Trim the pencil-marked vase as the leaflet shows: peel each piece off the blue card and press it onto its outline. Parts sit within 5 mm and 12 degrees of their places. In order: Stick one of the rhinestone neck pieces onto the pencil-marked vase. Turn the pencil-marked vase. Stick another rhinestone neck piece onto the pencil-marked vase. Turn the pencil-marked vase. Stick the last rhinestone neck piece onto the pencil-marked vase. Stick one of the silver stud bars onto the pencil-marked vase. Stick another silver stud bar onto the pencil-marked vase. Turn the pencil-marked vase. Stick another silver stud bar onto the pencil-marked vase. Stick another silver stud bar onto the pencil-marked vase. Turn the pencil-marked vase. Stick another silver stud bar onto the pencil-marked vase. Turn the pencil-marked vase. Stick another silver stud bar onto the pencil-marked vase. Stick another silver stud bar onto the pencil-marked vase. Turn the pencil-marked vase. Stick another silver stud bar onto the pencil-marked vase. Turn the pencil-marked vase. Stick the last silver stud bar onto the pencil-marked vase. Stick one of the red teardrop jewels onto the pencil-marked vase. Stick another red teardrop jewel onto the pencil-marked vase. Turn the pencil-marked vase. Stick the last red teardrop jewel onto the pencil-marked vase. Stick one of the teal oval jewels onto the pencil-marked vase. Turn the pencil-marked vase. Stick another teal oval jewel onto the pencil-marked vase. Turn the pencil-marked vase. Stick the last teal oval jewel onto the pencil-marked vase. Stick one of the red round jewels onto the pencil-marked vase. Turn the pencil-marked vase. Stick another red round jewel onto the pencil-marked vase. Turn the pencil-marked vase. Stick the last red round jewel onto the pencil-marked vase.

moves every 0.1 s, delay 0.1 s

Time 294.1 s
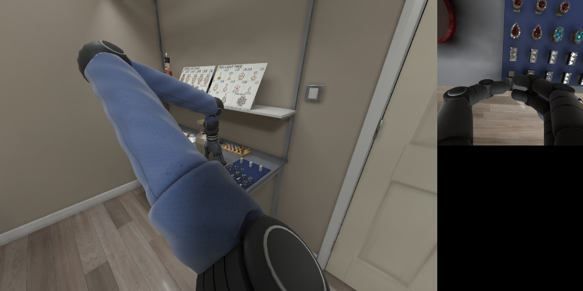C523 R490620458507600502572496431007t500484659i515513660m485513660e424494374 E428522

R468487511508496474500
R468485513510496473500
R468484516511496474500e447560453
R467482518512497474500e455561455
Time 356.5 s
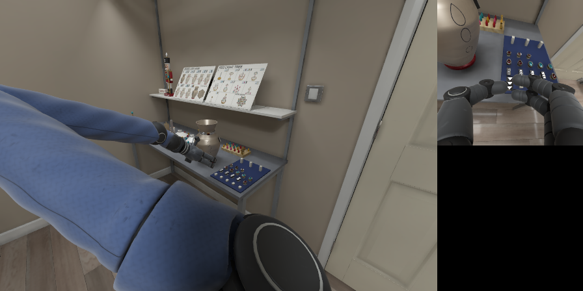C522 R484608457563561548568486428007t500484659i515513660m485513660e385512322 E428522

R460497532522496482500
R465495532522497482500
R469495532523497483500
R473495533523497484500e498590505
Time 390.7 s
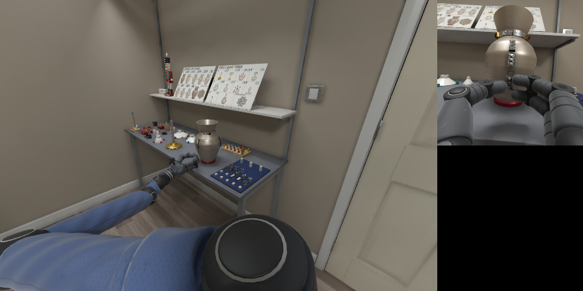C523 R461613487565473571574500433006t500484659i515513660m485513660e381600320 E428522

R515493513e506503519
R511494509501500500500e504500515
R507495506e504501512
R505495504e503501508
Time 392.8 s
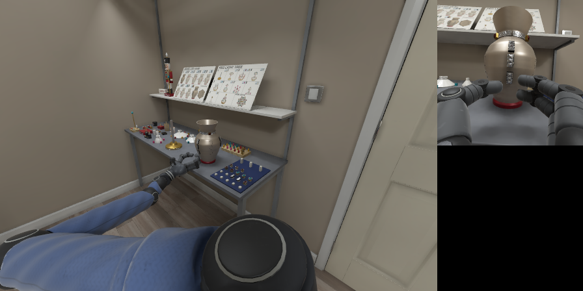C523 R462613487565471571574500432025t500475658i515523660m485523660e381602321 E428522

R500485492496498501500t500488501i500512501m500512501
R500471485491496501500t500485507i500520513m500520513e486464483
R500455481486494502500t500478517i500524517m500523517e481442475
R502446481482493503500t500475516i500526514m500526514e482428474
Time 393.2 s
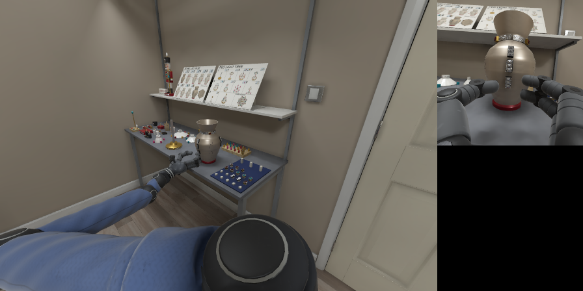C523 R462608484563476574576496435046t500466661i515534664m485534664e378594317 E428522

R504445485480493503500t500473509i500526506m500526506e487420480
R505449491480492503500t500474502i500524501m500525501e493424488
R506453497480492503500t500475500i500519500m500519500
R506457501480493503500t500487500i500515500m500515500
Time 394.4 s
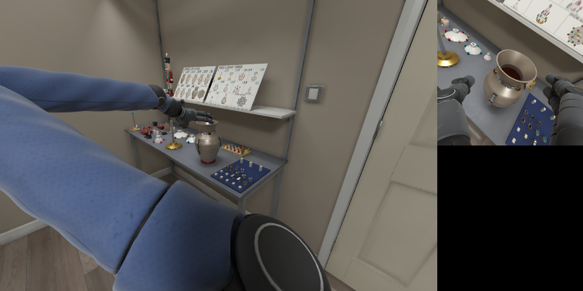C522 R469561489534553578593468482144t500416677i515582678m485582678e391500323 E428522

R514478524474489505500e568441556
R513483523474489505500e573451560
R513488522474490505500e576461562
R512493520475490505500
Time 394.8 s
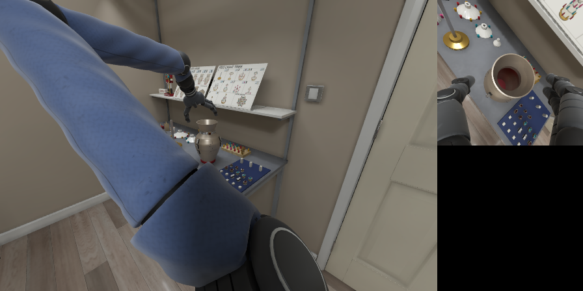C523 R474553498519579558596472507144t500416677i515582678m485582678e417475344 E428522

R510496518476490505500
R509499514478491505500
R508502512479491505500
R507505509480492505500
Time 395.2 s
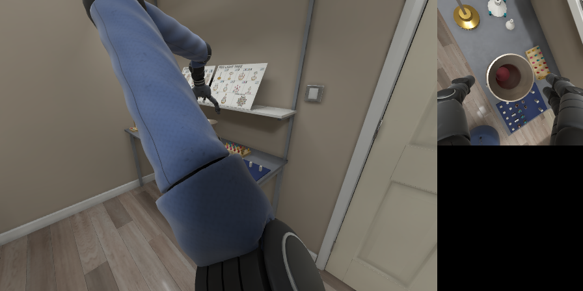C523 R477552505508595529594483528144t500416677i515582678m485582678e447465366 E428522

R507506508482493504500
R505506505486494503500
R503504502489496502500
hold
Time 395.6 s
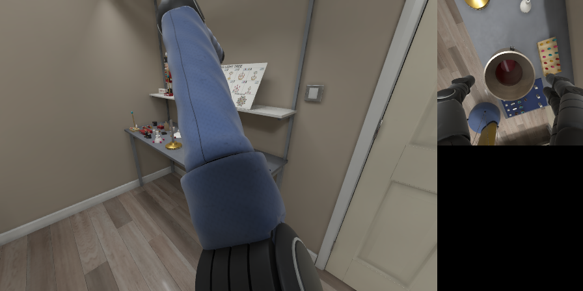C523 R479555507501600505591497541144t500416677i515582678m485582678e476467384 E428522

R501499499498500501500
hold
hold
hold
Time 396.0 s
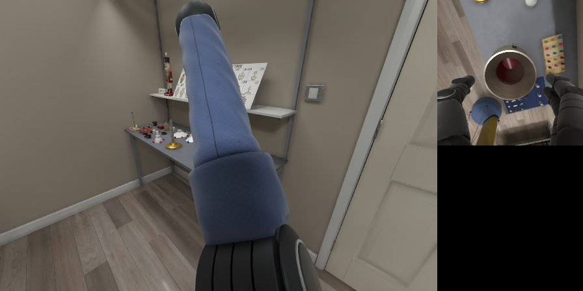C523 R480556508500600500590500543144t500416677i515582678m485582678e484469388 E428522

hold
R501499498
hold
R500499498
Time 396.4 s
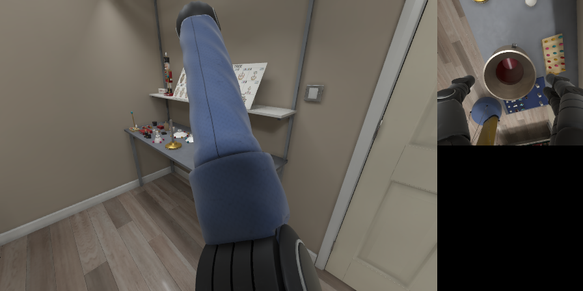C523 R480556508500600500591500542144t500416677i515582678m485582678e484469389 E428522

hold
hold
R501500498
R501512498500499500500
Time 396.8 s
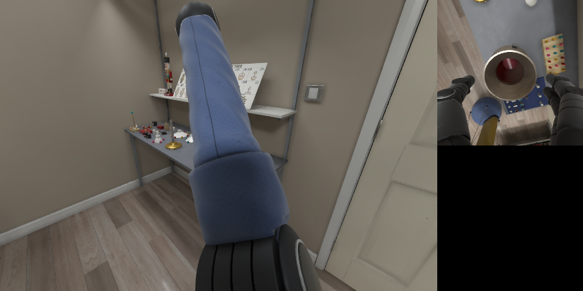C523 R480556508500600500591500542144t500416677i515582678m485582678e484469389 E428522

R501524497
R501527497
R501519498
R501508498
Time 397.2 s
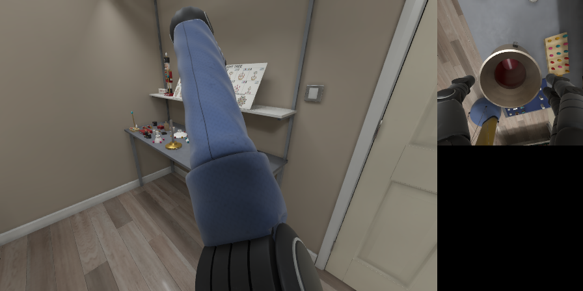C523 R480565507500600500590500543144t500416677i515582678m485582678e478472389 E428522

hold
hold
hold
hold
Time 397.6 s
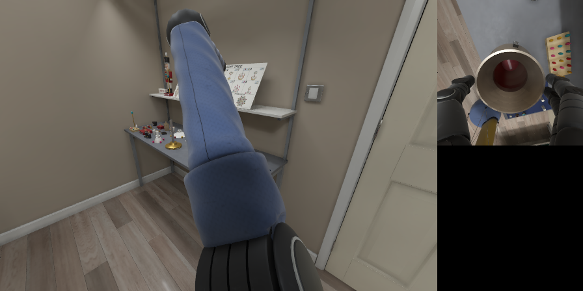C523 R480567507500600500590500543144t500416677i515582678m485582678e477473390 E428522

hold
Rt500509500i500492500m500492500
Rt500513500i500489500m500489500
Ri500489500m500489500
Rt500504500i500491500m500491500
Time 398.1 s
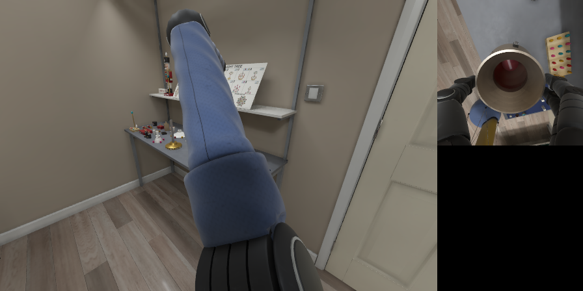C523 R480567507500600500590500543125t500426677i515573678m485573679e477473390 E428522

Rt500497501i500500501m500501501
Rt500504502i500498501m500498501
Rt500513503i500493502m500493502
Rm500491501
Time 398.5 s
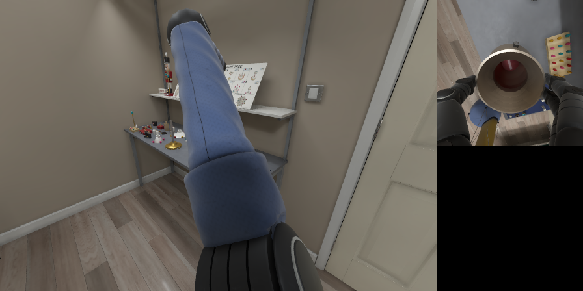C523 R480567507500600500590500543123t500425678i515571679m485571679e477473390 E428522

Rt500516501i500488501m500487501
R502498499501500500500
hold
R501496498i500490501m500489501
R500494498
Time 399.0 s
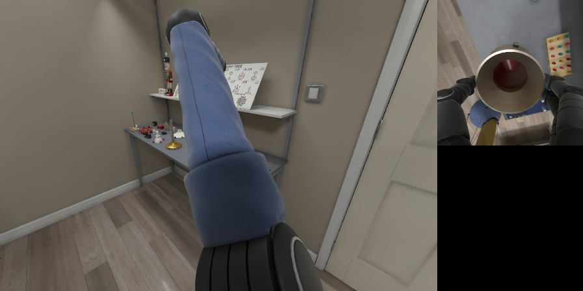C523 R480567507500600500590500543121t500425677i515569679m485569679e477473390 E428522

R500493497
R499493497500503500500
R499492496500509500500
R499493496500517500500e511497501
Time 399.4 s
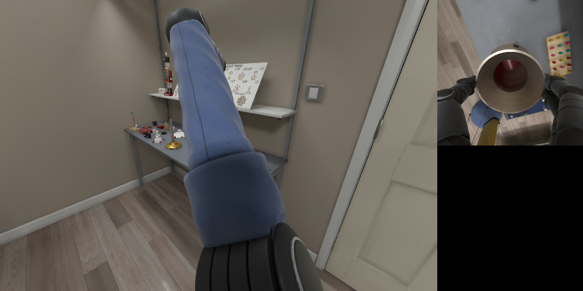C523 R480567507500600500592500540121t500425677i515570679m485569679e477472389 E428522

R500494497501526500500e512496500
R500495498501535500500e513496501
R501495499500542500500e515496500
R500494499500546500500e516494499
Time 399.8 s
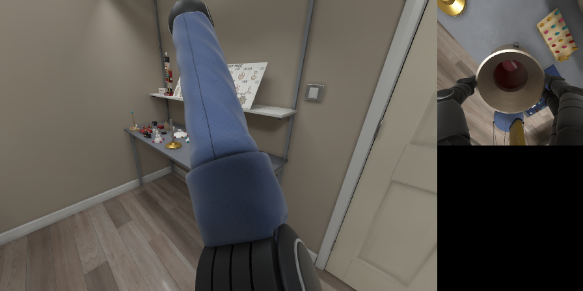C523 R479566506500600500600500499121t500426677i515570679m485569679e480468386 E428522

R501494498501548500500
R500494498501548500500
R500494498501547500500
R501495499500547500500
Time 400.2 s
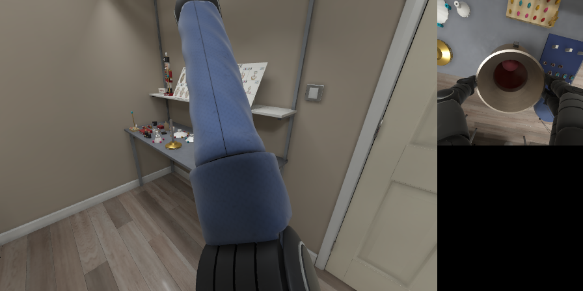C523 R479566506500600500576500435121t500426677i515570679m485569679e485464383 E428522

R501495499500547500500
R501495498500544500500
R500495498501538500500
R500494498501530500500
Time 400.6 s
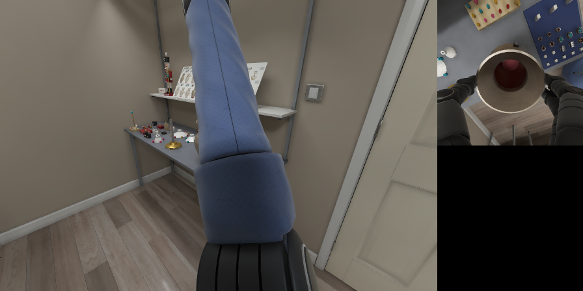C523 R479566506500600499527500404121t500426677i515570679m485569679e490461382 E428522

R500494499501521500500
R500495498500513500500
R500497497
R499498497
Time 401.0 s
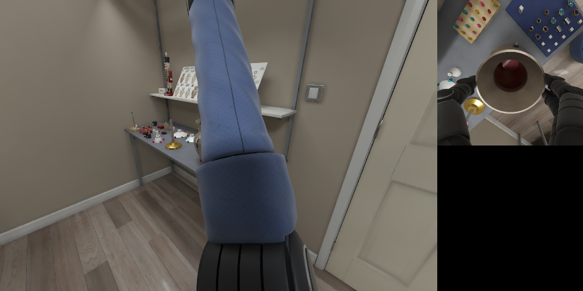C523 R479566506500600500491500400121t500426677i515570679m485569679e493460381 E428522

R500497498
R500494498
hold
R501495498
R501496499
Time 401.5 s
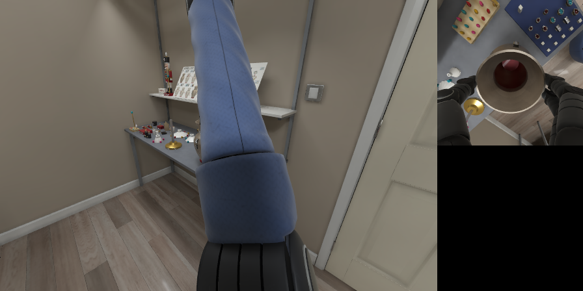C523 R479567506500600500492500400121t500426677i515570679m485569679e492460381 E428522

R500497499
hold
R501497498
hold
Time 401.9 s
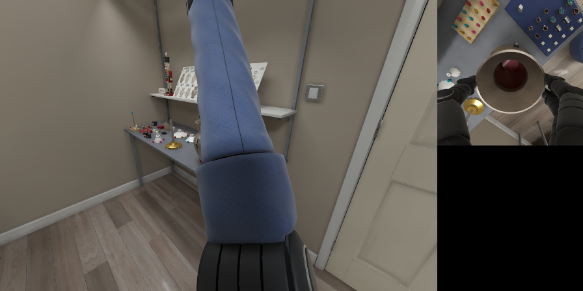C523 R479567506500600500492500400121t500426677i515570679m485570679e492460381 E428522

hold
hold
R501495499
hold
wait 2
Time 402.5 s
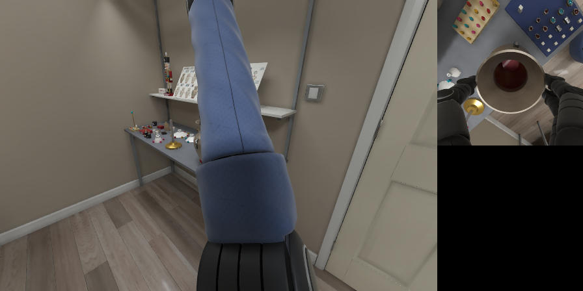C523 R479567506500600500492500400121t500426677i515570679m485570679e492460381 E428522

R501495498
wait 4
R500499498t500508501i500495500m500494500
R499500498501501500500t500501500i500500501m500500501
Rt500498500i500501500m500501500
R501498498500500500500t500497500i500502500m500502500
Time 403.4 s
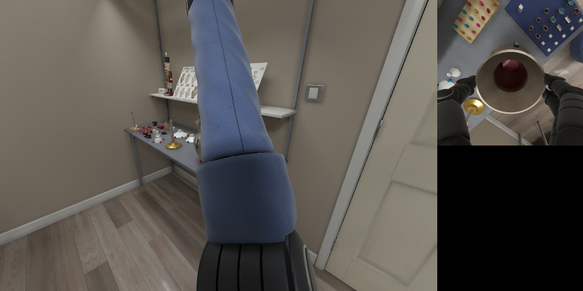C523 R479567506500600500492500400123t500425677i515571678m485570678e492460381 E428522

R502493499t500497500i500503500m500503500
R501485499t500494500i500508500m500507500
R500475498t500495500m500508500
R500471498t500498500
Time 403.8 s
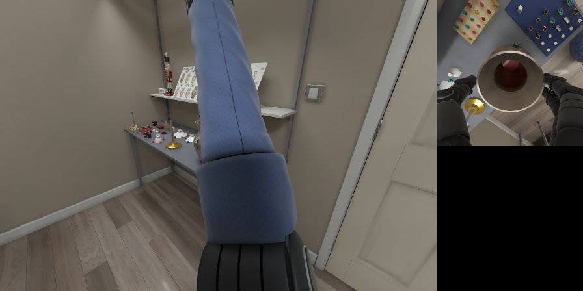C523 R479565506500600500492500400132t500420677i515575679m485575679e492459381 E428522

R501480498i500502500
R501492499
hold
hold
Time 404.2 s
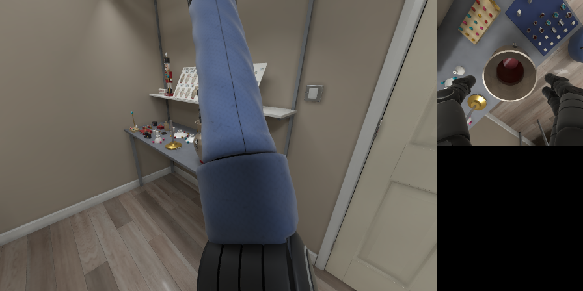C523 R479557506500600500492500400140t500418677i515580679m485581679e493458379 E428522

hold
hold
R501497498
R501497498
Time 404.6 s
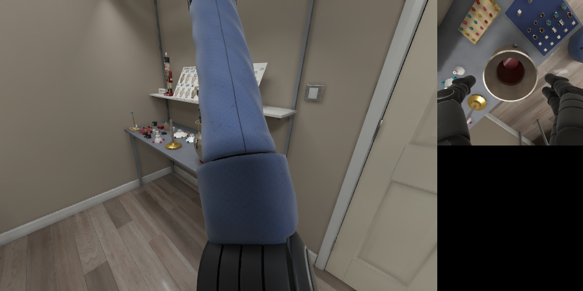C523 R479557506500600500492500400140t500418677i515580679m485581679e493458379 E428522

R501497498
hold
hold
R511491493499500495500t500505500i500497500m500497500
R523485486497500488500t500513500i500490500m500489500
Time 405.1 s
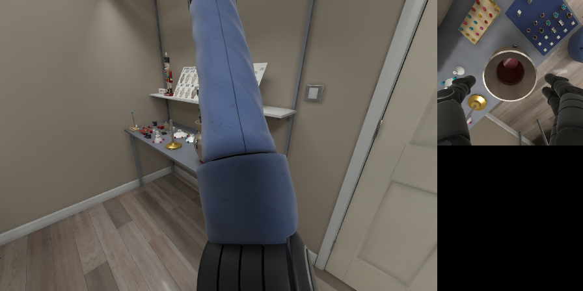C523 R479557506500600500492500400140t500418677i515580679m485580679e493458379 E428522

R536482477495498481500i500490500
R546486471492497478500t500508499i500490499m500490499
R550500466490494479500t500504500i500490500m500490500
R549516464490491482500t500504500i500489500m500489500
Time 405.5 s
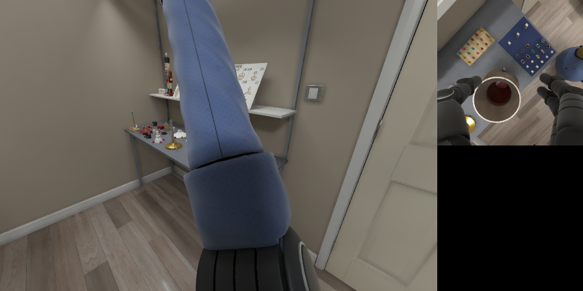C523 R496551497525596493494494400114t500431676i515568678m485568678e479457374 E428522

R542533464490488489500t500505500i500488500m500488500
R533542464491486495500t500507500i500489500m500489500
R525549464493484501500t500508500i500489500m500489500
R518552464495483505500t500509500i500488496m500488496
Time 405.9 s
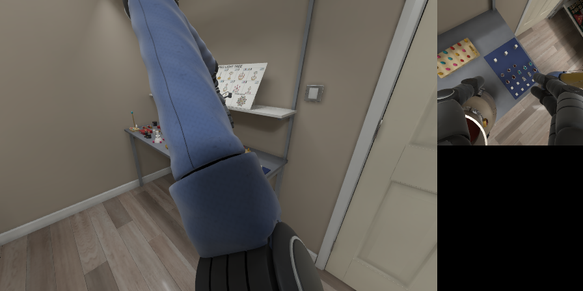C523 R512566482539591487511481402094t500437677i515554678m485554678e460462371 E428522

R513553464496482509500t500509500i500488491m500488491
R509554464497482511500t500509500i500488485m500488485e498504503
R506554464499482513500t500509498i500488486m500489486e505501504
R503554464500481515500t500512490i500489491m500490491e510500507
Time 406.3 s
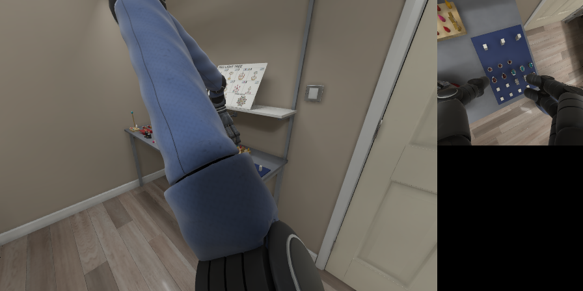C523 R516587470531595491535479409069t500447677i515539669m485539669e453464369 E428522

R502553463501480517500t500512485i500490496m500490496e515501511
R500551464502481517500t500512485i500490499m500489499e520502515
R499543469502484515500t500510491i500495500m500493500e522503517
R498531477502488511500t500507496i500495500m500495500e521503516
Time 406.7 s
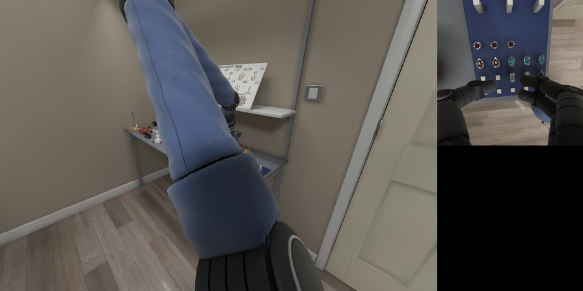C523 R516612454509600498565493424037t500465660i515525660m485525660e457463371 E428522

R499516487501493507500t500506499i500495500m500496500e515503512
R500504494t500505500i500496500
Rt500505501
Rt500506500
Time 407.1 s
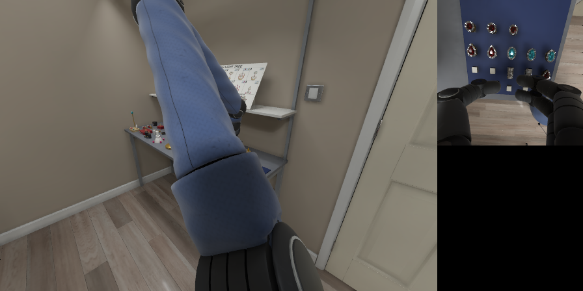C523 R515619449500600500572500431025t500472658i515520660m485520660e462463374 E428522

Rt500505500
Rt500501500i500499500m500499500
R501499500t500502499i500497499m500497499
R501500500t500501500i500499500m500499500
